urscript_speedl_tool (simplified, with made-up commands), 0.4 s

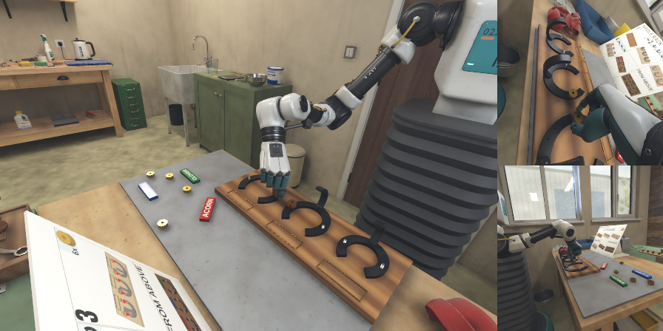R 99 390 543, 0 100 0, 11 0 -99, 14, tips 15 26 124, 17 66 125, 7 45 65, -10 42 58, -22 41 53. Base. Camera 447, 2 50 87, 100 -5 0

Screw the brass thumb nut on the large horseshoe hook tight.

speedl(in_tool([0.000, 0.000, 0.000, 0.00, 0.00, 0.00]), a=5)
rq_move(247)
set_thumb([-0.025, 0.022, 0.000])
set_index([0.026, -0.023, -0.001])
set_middle([0.000, 0.000, 0.003])
set_ring([0.000, 0.000, 0.005])
set_little([0.001, 0.000, 0.003])
set_base([0.000, 0.000, 0.000])
